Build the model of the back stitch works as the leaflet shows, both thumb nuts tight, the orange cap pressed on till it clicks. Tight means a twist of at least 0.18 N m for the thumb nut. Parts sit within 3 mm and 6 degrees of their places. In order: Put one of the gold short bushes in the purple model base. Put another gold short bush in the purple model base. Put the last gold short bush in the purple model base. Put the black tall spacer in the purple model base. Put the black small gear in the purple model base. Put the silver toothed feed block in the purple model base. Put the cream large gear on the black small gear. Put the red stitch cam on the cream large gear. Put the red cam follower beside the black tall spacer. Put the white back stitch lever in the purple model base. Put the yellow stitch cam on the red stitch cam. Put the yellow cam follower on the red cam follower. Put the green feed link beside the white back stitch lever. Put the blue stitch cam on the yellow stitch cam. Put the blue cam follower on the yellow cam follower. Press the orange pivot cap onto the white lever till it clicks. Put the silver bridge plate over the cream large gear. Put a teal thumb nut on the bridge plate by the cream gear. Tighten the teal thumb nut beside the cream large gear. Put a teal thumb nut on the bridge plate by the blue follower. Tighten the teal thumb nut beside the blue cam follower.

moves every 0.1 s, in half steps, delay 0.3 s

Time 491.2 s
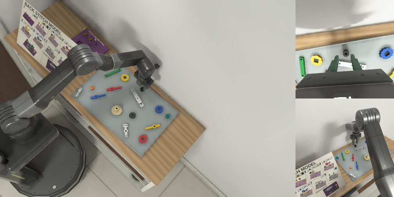C567 R535870422500600500571500429038e462758398

hold
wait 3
R496496501
hold
R496498501
hold
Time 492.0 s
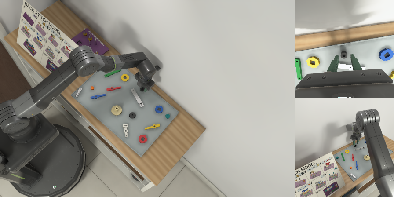C567 R536872421500600500571500429038e463760398

hold
hold
R497510500
R499524501
R499530501
R497526500
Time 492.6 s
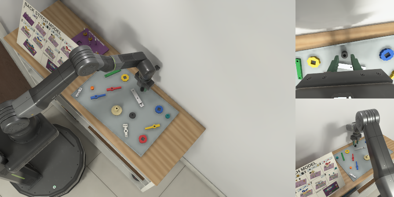C567 R536872421500600500571500429038e463760399

R496514498
hold
R497498500
R497498500500498500462
hold
